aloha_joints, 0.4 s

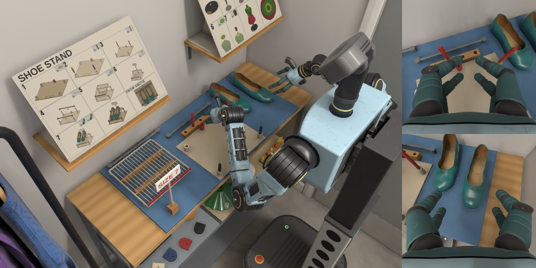R joints -22 38 20 134 -133 69 -90, 452 -321 143, 68 19 -71, 26 -97 0, 93, tips 19 -55 131, 19 54 131, -19 54 131, -19 -54 131. L joints 17 7 -33 112 3 -74 106, 544 25 138, 71 -28 -65, -36 -93 0, 20, tips 18 18 131, 19 -18 131, -19 -18 131, -19 18 131. Torso joints 731. Base. Camera -184 836 1253, 46 -47 -75, -73 -68 -2
[0.295, 0.125, -0.572, 1.963, 0.058, -1.300, 1.857, 0.18, 0.018, 0.018, 0.131, 0.019, -0.018, 0.131, -0.019, -0.018, 0.131, -0.019, 0.018, 0.131, -0.376, 0.665, 0.354, 2.338, -2.322, 1.198, -1.576, 0.83, 0.019, -0.055, 0.131, 0.019, 0.054, 0.131, -0.019, 0.054, 0.131, -0.019, -0.054, 0.131, 0.731, 0.000, 0.000, 0.000]

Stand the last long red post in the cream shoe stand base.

[0.298, 0.138, -0.489, 1.876, -0.004, -1.250, 1.918, 0.18, 0.018, 0.019, 0.131, 0.019, -0.018, 0.131, -0.019, -0.019, 0.131, -0.019, 0.018, 0.131, -0.377, 0.665, 0.355, 2.339, -2.322, 1.199, -1.576, 0.83, 0.019, -0.055, 0.132, 0.019, 0.055, 0.131, -0.019, 0.055, 0.131, -0.019, -0.055, 0.131, 0.731, 0.000, 0.000, 0.000]
